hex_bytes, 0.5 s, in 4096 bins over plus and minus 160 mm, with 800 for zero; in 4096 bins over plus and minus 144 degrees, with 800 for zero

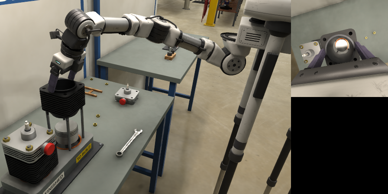R -253 376 752, -35 93 14, 36 -1 93, 94. Base. Camera 695, 4 48 88, 100 -8 0

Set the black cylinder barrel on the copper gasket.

7CF7FC87B8008008003D3800800800
